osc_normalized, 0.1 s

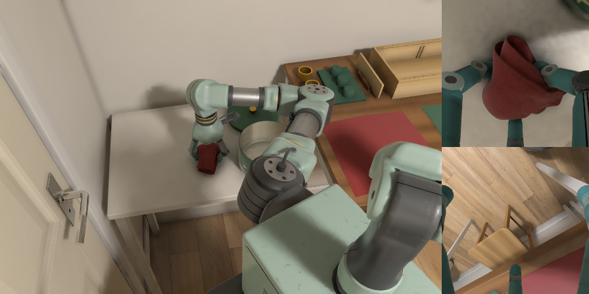R 379 59 154, 0 0 -100, 0 100 0, 142, tips 0 -82 147, 71 41 147, -71 41 147. L 104 593 15, 0 0 -100, 44 -90 0, 43, tips 0 31 147, 24 -14 147, -24 -14 147. Base. Camera -197 -73 884, 30 58 -75, 87 -50 -4

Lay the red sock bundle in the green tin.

[0.000, 0.000, 0.000, 0.000, 0.000, 0.000, -1.00, 0.000, 0.000, 0.000, 0.000, 0.000, 0.000, 0.000, 0.000, 0.000, 0.000, 0.000, 0.000, 0.000, 0.000, 0.000, 0.67, 0.000, -0.028, -0.001, -0.031, 0.018, -0.013, 0.032, 0.019, -0.007, 0.000, 0.000, 0.000]
